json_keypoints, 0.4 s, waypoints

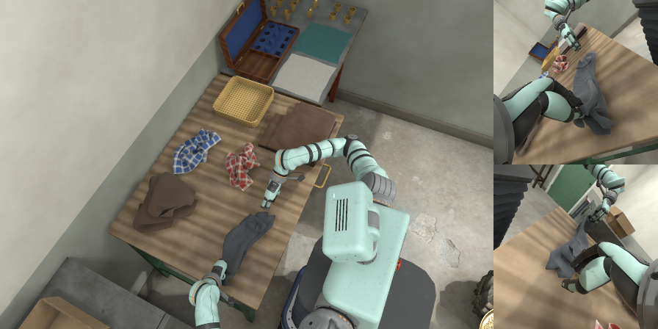R 415 -149 856, 2 14 -99, 18 97 14, 26, tips 13 20 105, 17 59 105, 3 59 105. L 449 169 882, 2 -9 -100, -25 96 -9, 0, tips 10 -31 105, 18 -41 105, 2 -41 105. Base. Camera 185 371 2148, 26 -43 -86, -89 -45 -5
{"right": {"points": [411.8, -165.7, 975.0, 410.5, -171.4, 852.9, 418.6, -126.4, 859.5], "thumb": [12.9, 20.1, 104.6], "index": [17.3, 58.8, 105.0], "middle": [3.2, 58.9, 105.3]}, "left": {"points": [446.8, 179.7, 1001.5, 447.0, 178.9, 881.0, 451.9, 159.6, 882.8], "thumb": [10.0, -31.5, 105.0], "index": [18.0, -41.4, 105.3], "middle": [1.5, -41.1, 105.0]}, "base": [0.0, 0.0, 0.000]}

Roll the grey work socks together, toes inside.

{"right": {"points": [401.9, -182.1, 948.1, 404.5, -163.5, 827.4, 411.5, -120.7, 843.0], "thumb": [13.1, 20.0, 104.6], "index": [17.3, 58.9, 105.0], "middle": [3.3, 59.3, 105.3]}, "left": {"points": [446.4, 180.4, 1001.5, 446.9, 178.7, 881.1, 451.8, 159.4, 883.0], "thumb": [17.7, -66.7, 85.4], "index": [14.7, -19.1, 92.7], "middle": [4.4, -32.2, 98.9]}, "base": [-0.1, -0.1, 0.000]}
